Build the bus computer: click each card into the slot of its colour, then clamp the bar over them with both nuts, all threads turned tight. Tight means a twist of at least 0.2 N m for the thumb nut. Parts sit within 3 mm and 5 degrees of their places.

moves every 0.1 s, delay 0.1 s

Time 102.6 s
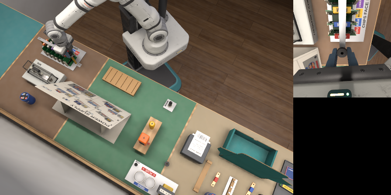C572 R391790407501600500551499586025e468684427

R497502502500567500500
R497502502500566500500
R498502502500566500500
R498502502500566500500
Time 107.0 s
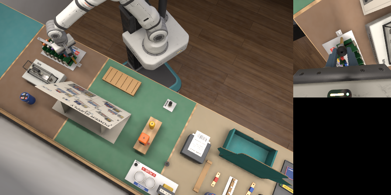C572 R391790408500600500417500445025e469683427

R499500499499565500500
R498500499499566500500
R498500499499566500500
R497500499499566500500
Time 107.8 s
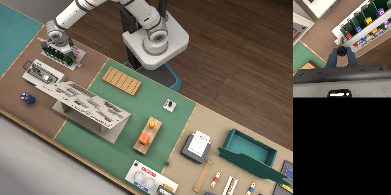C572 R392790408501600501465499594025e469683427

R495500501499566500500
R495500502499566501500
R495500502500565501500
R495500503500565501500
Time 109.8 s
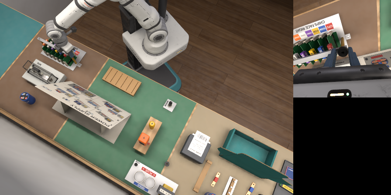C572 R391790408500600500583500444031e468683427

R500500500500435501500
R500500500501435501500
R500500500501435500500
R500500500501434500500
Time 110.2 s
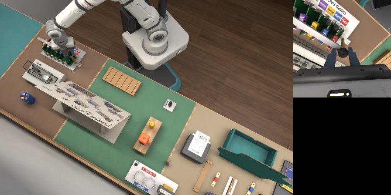C572 R391790408500600499595500530031e468683427

R500500500500434500500
R500500500500435501500
R500500500500435501500
R500499500501435501500
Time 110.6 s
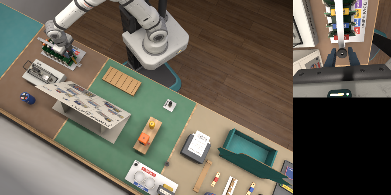C572 R391790408500600500536500593031e468684427

R500499500501435500500
R500500500501435500500
R501500500500435500500
R501500500500434501500
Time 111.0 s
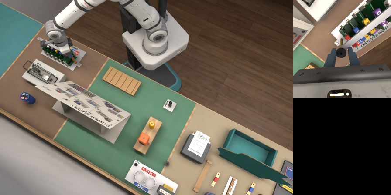C572 R391790408500600500449500586031e468684427

R500500501500434501500
R500500500501435501500
R500500500501435500500
R500500500501435500500
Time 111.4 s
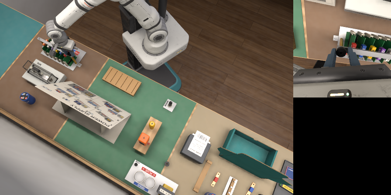C572 R391790408500600500401500514031e469683427

R500500500500435501500
R500500500500435501500
R500499500500435501500
R500500500501435500500
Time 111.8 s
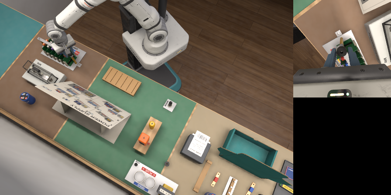C572 R391790408500600500427500431031e469683427

R500500499500443500490
R500500500500484500500
R500500500500531500500
R500500500500559500500
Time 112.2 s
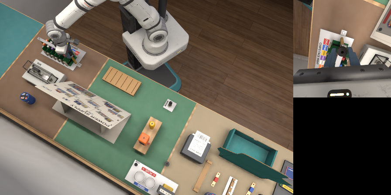C572 R391790408500600500485500401030e468684427

R500500501500565500500
R500500500500565500500
R500500500499565499494
R499500499499565499500
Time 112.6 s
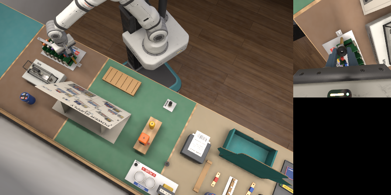C572 R391790408499600501416500445025e469683427

R499500499499565499500
R498500499500566500500
R498500499500566500500
R497500499499565500500
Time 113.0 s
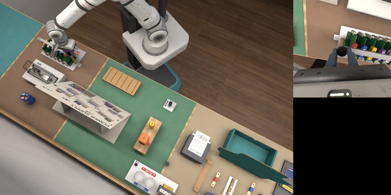C572 R391790408500600501405500531025e469683427

R496500499499565500500
R496500499499566500500
R496500500499566500500
R495500500499565500500
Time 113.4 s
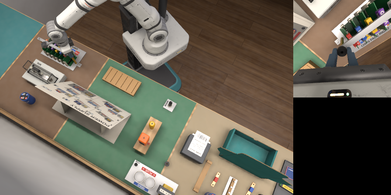C572 R392790408501600501465500594025e469683427

R495500501499565500500
R495500502500566501500
R495500502500566501500
R495500503500565501500
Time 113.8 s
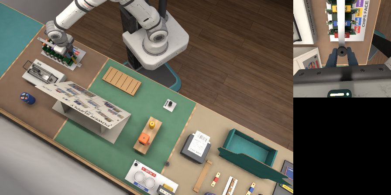C572 R392790407501600500552499586025e468684427

R496500503500565500500
R496500504500565500500
R497500504500566500500
R497500504501566500500
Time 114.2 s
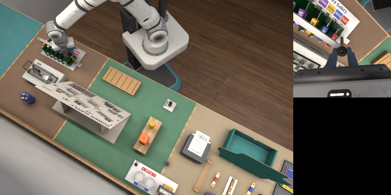C572 R391790407501600499599499513025e468684427

R498500504501565499500
R499500504500565499500
R499500504500561499500
R499500503500541499500
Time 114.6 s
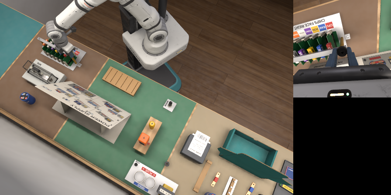C572 R391790407500600499572500431025e468683427

R500500503
hold
R500500503500500500500
hold
hold
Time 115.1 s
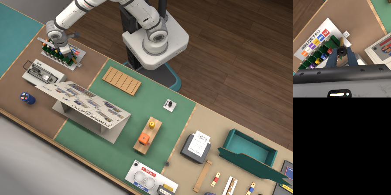C572 R391790407500600499542500409025e468683427

R500500502500475500510
R500500502501449500506
R500500503501435500500
R500500502500434500500
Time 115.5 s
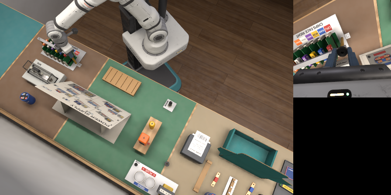C572 R391790408500600500576500435031e468684427

R500500500500434500500
R500500500500434501500
R500500500500435501500
R500500500500435501500
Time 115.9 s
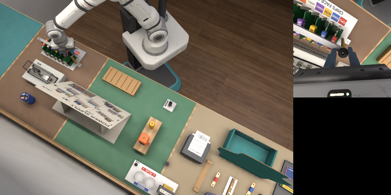C572 R391790408500600500598500520031e468684427

R500500500501435500500
R500500500501434500500
R500500500501434500500
R500500500500435501500
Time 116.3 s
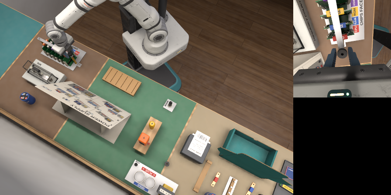C572 R391790408500600500546500589031e468684427

R500500500500435501500
R500499500500435500500
R500499500501435500500
R500500500501435500500
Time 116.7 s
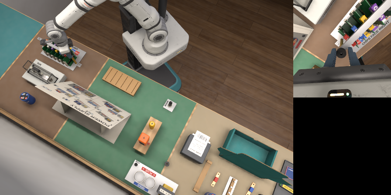C572 R391790408500600500459500591031e468684427

R501500500500435501500
R500500500500435501500
R500500500500435501500
R500500501501434501500
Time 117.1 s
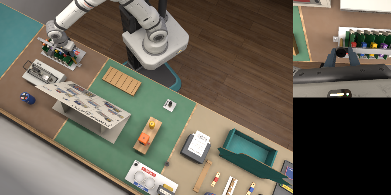C572 R391790408500600500403500525031e468684427

R500500501501434500500
R500499500501435500500
R500500499500435500500
R500500500500435501500
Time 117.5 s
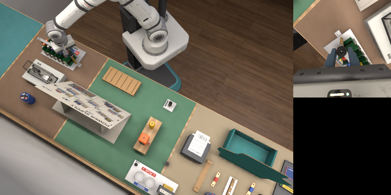C572 R391790408500600500420500440031e468684427

R500500500500435501500
R500499500500443501490
R500500500500484500500
R500500500500531500500
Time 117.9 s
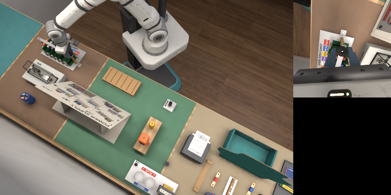C572 R391790408500600500489500401027e468684427

R500500501500559499500
R500500501500565499500
R500500500500566499494
R500500500500566500500
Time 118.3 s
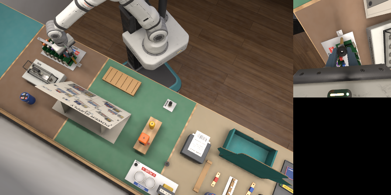C572 R391790408500600500423500436025e468684427

R499500499500565500500
R499500499500565500500
R498500499499565500500
R497500499499566500500
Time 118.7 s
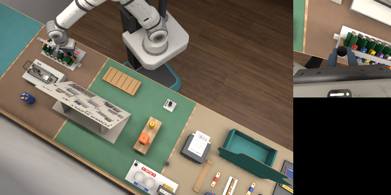C572 R391790408500600501402500520025e469683427

R497500499499566500500
R496500499499565500500
R496500500499565500500
R495500500499566500500
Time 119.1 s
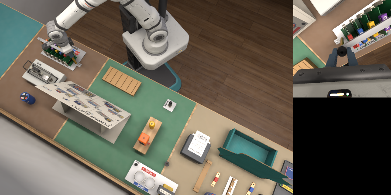C572 R392790408501600501454500589025e469683427

R495500501499566500500
R495500501500565500500
R495500502500565501500
R495500502500566501500
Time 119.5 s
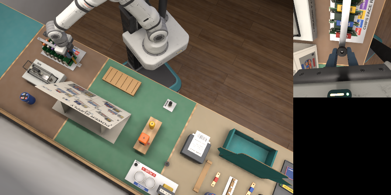C572 R392790407502600500541499591025e468684427

R495500503500566501500
R496500503500565500500
R496500504500565500500
R497500504501565500500
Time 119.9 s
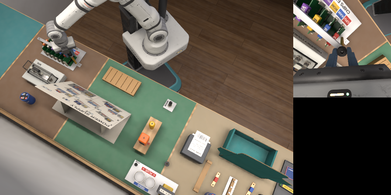C572 R391790407501600499597499524025e468684427

R497500504501566500500
R498500504501566499500
R498500504500565499500
R499500504500561499500
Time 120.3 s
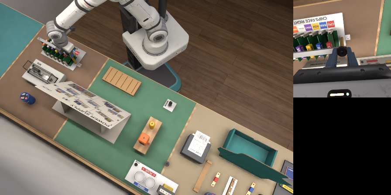C572 R391790407500600499579500439025e468684427

R499500503500540500500
R500500503500517500500
hold
hold
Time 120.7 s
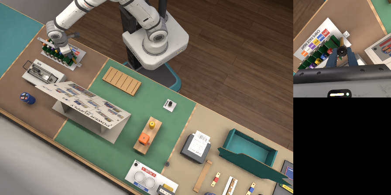C572 R391790407500600500543500410024e468684427

R500500503500476500510
R500500503501451500506
R500500503501437500500
R500500503501435500500
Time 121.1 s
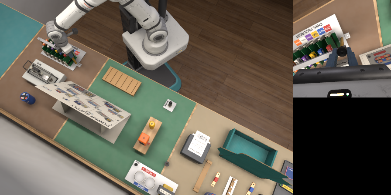C572 R391790407500600500575500434029e468684427

R500500500500436500500
R500500500500436501500
R500500500500436501500
R500500500500436501500
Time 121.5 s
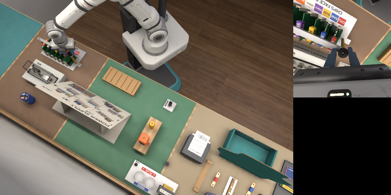C572 R391790408500600500599500516030e468684427

R500500500501437500500
R500500500501437500500
R500500500501436500500
R500500500500436500500
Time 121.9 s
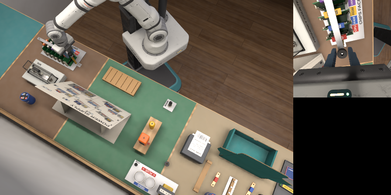C572 R391790408500600500551500586030e468684427

R500500500500437500500
R500500500500437501500
R500500500500437501500
R500500500500436501500
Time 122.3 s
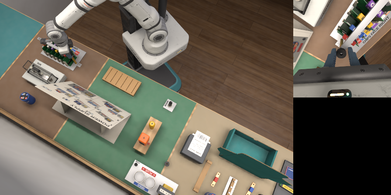C572 R391790408500600500467500594031e468684427

R500500500501436500500
R500500501501436500500
R500500501501437501500
R500500501500437501500
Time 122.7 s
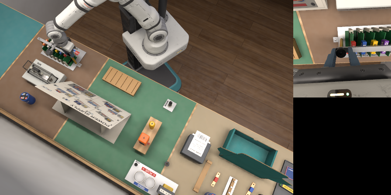C572 R391790408500600500406500535031e468684427

R500500500500436501500
R500500499501444500487
R500500500501484500500
R500500500500528500500
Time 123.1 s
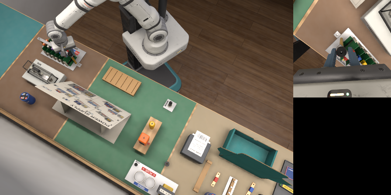C572 R391790408500600501409500458030e468684427

R499499500499554500500
R498500499499560500500
R498500499500562500500
R497500499500562500492
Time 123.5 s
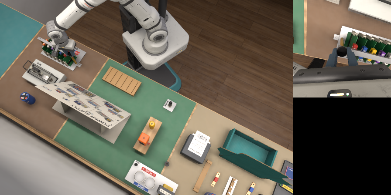C572 R391790408500600500403500525024e468684427

R497500499499562500500
R496500499499561500500
R496499500499561500500
R496500500499562500500
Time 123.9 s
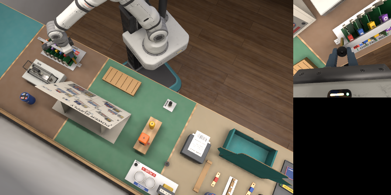C572 R392790408501600501453500588024e468684427

R496500501500562500500
R495500501500562500500
R495500502500562500500
R495500502500562501500
